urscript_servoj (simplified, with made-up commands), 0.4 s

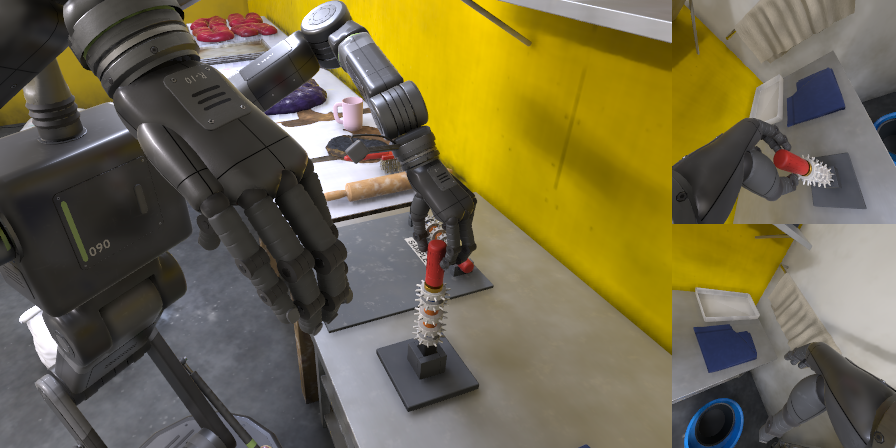R joints 124 22 -79 62 -97 97 -140, 550 -132 524, 0 0 -100, 100 0 0, 96, tips 15 -12 123, 21 106 124, 4 106 125, -13 107 122, -28 104 102. L joints 137 49 -134 103 96 -47 35, 520 249 278, 0 0 -100, -97 25 0, 35, tips 15 -22 124, 24 -71 125, 6 -72 125, -10 -40 66, -21 -40 60. Torso joints 340. Base. Camera 750 -316 731, -50 67 -55, 82 58 -4
right: servoj([2.1677, 0.3780, -1.3766, 1.0901, -1.7000, 1.6959, -2.4407])
right: rq_move(0)
right: set_thumb([0.015, -0.012, 0.123])
right: set_index([0.021, 0.106, 0.124])
right: set_middle([0.004, 0.106, 0.125])
right: set_ring([-0.013, 0.107, 0.122])
right: set_little([-0.028, 0.104, 0.102])
left: servoj([2.3910, 0.8629, -2.3423, 1.7893, 1.6798, -0.8142, 0.6037])
left: rq_move(163)
left: set_thumb([0.015, -0.022, 0.124])
left: set_index([0.024, -0.071, 0.125])
left: set_middle([0.006, -0.072, 0.125])
left: set_ring([-0.010, -0.040, 0.066])
left: set_little([-0.021, -0.040, 0.060])
set_torso([0.340])
set_base([0.000, 0.000, 0.0000])

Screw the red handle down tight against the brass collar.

right: servoj([2.1676, 0.3788, -1.3764, 1.0906, -1.7001, 1.6955, -2.4410])
left: servoj([2.2609, 0.7252, -2.1531, 1.8095, 1.3672, -1.3332, 1.5838])
left: set_thumb([0.015, -0.021, 0.124])
left: set_little([-0.021, -0.039, 0.060])
set_base([0.000, 0.000, 0.0001])
